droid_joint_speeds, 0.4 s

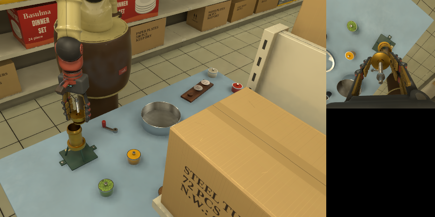R joints 54 21 31 97 0 29 -164, 354 -438 224, 2 -2 -100, -94 -34 -1, 58. Torso joints 411. Base. Camera 1043 -973 977, -39 66 -64, 82 56 8

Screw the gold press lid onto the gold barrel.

[0.06, -0.09, 0.12, 0.11, -0.22, -0.42, 0.12, 0.63, 0.000, 0.000, 0.000, 0.000]
